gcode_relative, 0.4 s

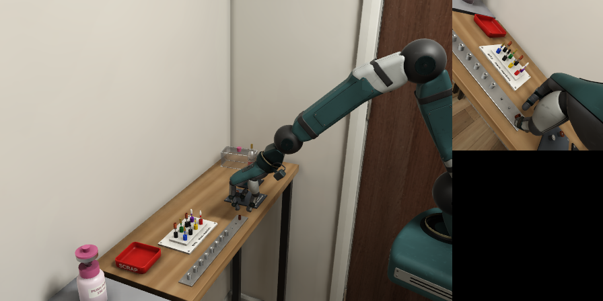R 526 258 52, 0 0 -100, 89 46 1, 8, tips 15 30 125, 16 63 126, 7 43 74. Camera -140 1071 661, 62 -69 -39, -75 -67 0

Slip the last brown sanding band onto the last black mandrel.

G91 G1 X0.4 Y-0.2 Z-11.9 A0.0 B0.0 C0.0 S7.9
